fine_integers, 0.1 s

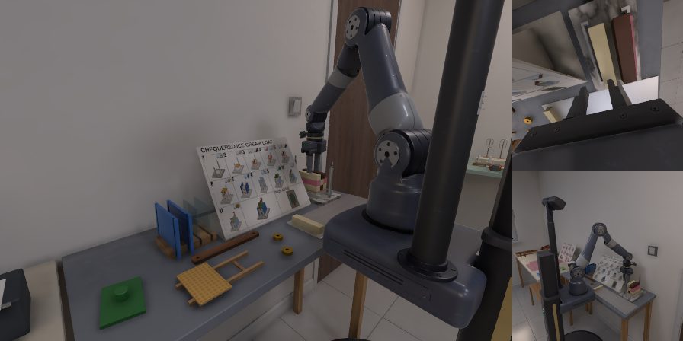R 463 -140 138, 0 0 -100, 10 -99 0, 37. Base. Camera -186 622 385, 78 -57 -25, -59 -81 0
46301,-14043,13799,31362,1607,-58,3732,0,0,0

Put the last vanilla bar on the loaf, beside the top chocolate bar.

42620,-9386,12770,31396,1609,-97,3732,3,6,-1
